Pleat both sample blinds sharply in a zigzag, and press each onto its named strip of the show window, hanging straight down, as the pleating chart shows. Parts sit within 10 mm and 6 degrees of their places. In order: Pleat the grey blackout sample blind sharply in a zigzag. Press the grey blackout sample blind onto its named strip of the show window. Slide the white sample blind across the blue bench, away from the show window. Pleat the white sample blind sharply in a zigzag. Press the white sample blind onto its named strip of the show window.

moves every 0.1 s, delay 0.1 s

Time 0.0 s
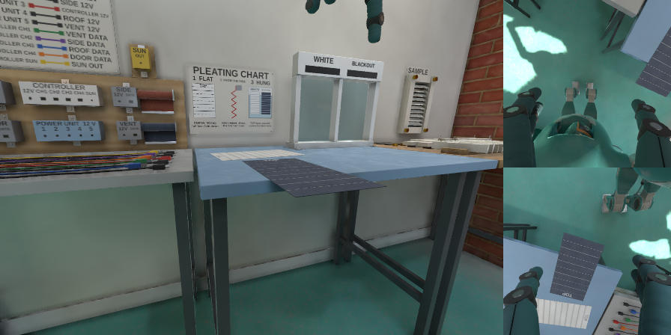C513 R534465326500600500421500439126t500425646i512574647m488574647e602426302 L465458291500600499579501562126t500575645i512426647m488426647e411418243 E462512

hold
R500497500e501504507 L500497500e499503504
R501489499e502506517 L501489499e498504509
R501481500e501502521 L501480499e499500510
R501476500501500501500e499497520 L500475500501500501500e501495509
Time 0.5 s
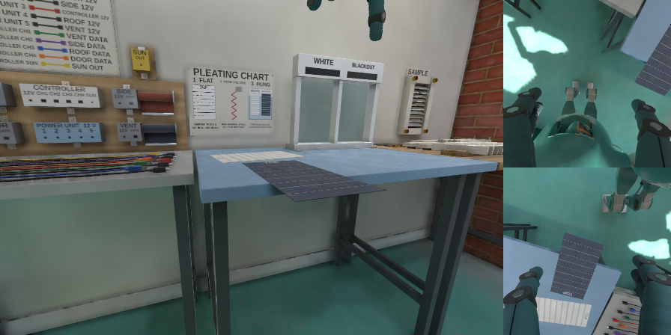C513 R535464325500600500421500439126t500425646i512574647m488574647e602431307 L466457290500600500579501562126t500575645i512426647m488426647e411422245 E462512

R500475500e497495519 L500475500e502492507
R500477500500500500500e496493517 L500478500500500500500e503491506
R500485501499500499500e496494515 L499485501e500493505
R499495501499500499500e496500513 L499495502499500499500e499501505
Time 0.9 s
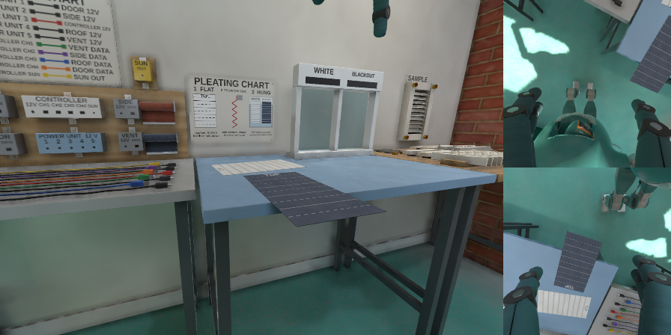C513 R535464324499600501421500439126t500425646i512574647m488574647e602439313 L466457289499600500579501562126t500575645i512426647m488426647e413428247 E462512

Re497504508 Le499505504
hold
hold
L500499499
